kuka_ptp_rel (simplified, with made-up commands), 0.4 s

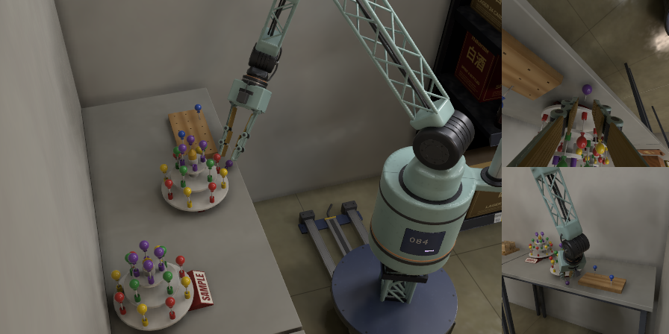R joints 120 40 121 66 48 25, -77 -654 65, 63 -27 -73, 40 92 0, 34. Torso joints 50. Base. Camera 1372 -430 1397, -72 -7 -69, -11 99 0

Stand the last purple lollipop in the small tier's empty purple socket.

PTP_REL {A1 0.01, A2 0.75, A3 -0.42, A4 -0.49, A5 -0.14, A6 0.16}
